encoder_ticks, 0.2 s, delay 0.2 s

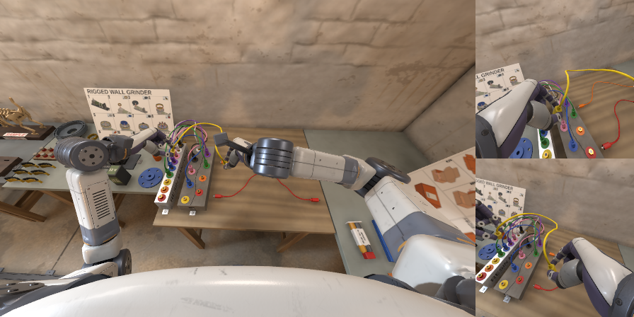R joints 59 27 -68 134 32 -92 102, 426 34 253, 3 48 -87, 100 -6 0, 2, tips 16 36 124, 17 60 125, 7 45 63, -10 43 56, -22 42 51. L joints 11 19 15 132 48 -92 20, 480 226 252, 16 -48 -86, -98 4 -21, 4, tips 15 -34 124, 16 -59 125, 6 -45 63, -10 -43 56, -22 -41 51. Torso joints 810. Base. Head 0 52. Camera 125 0 655, 62 0 -78, 0 -100 0
2714,2356,1276,3576,2407,998,3203,2,16,36,124,17,60,125,7,45,63,-10,43,56,-22,42,51,2170,2267,2218,3550,2599,1006,2273,4,15,-34,124,16,-59,125,6,-45,63,-10,-43,56,-22,-41,51,810,0,0,2048,2048,2635

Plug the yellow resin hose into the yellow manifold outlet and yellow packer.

2629,2220,1206,3505,2217,1093,3308,0,17,52,119,18,44,120,7,45,63,-10,43,55,-22,42,51,2129,2263,2367,3440,2803,1005,2209,0,16,-41,122,17,-52,123,6,-45,63,-11,-42,56,-21,-41,51,809,0,0,2048,2047,2635
